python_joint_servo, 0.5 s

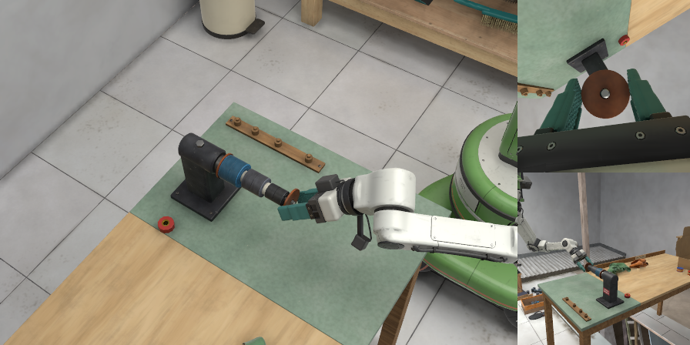R joints -50 39 99 110 -56 -47 47, 692 -322 145, 23 -79 -57, 93 0 37, 57. Torso joints 521. Base. Camera 1308 82 1256, -47 -37 -80, -58 82 -4
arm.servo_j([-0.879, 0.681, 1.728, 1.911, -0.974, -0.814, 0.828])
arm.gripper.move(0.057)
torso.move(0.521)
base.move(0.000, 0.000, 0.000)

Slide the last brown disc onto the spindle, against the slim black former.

arm.servo_j([-0.828, 0.665, 1.694, 1.896, -0.946, -0.823, 0.805])
arm.gripper.move(0.047)
